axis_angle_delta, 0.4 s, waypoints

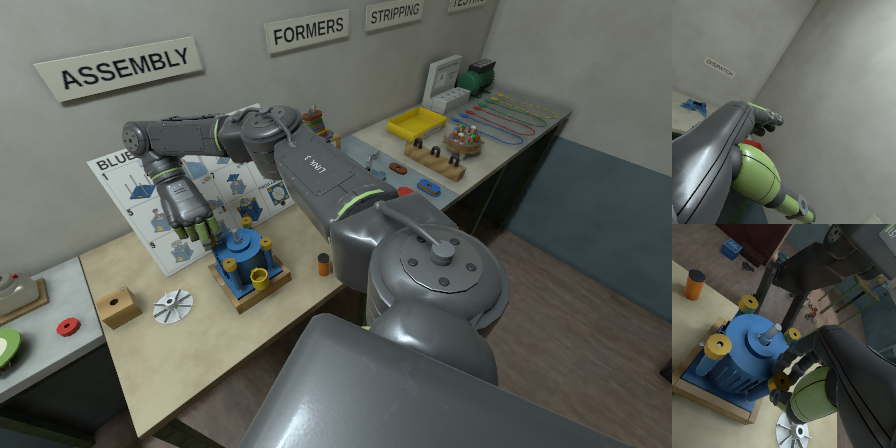R 479 -340 960, -7 4 -100, -90 42 8, 13, tips 14 33 124, 24 62 125, 1 59 123, -10 40 59, -21 40 53. L 434 335 1411, 95 -26 -16, -30 -91 -29, 96, tips 15 12 123, 21 -106 124, 4 -106 125, -13 -107 122, -28 -104 102. Base. Head -65 45. Camera 58 -74 1429, 30 -64 -71, -91 -43 0

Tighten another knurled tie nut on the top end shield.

right position: 0.1 0.2 0.2; rotation: -0.04 -0.02 -1.00 9.7; gripper: 0.0; thumb: 0.5 3.5 -1.7; index: -0.4 -2.0 -0.8; middle: 0.4 -1.1 -0.6; ring: 0.0 0.1 -0.3; little: 0.0 0.1 -0.1
left position: 0.0 0.2 0.0; rotation: -0.44 -0.90 0.07 0.1
base: 0.0 0.0 0.0
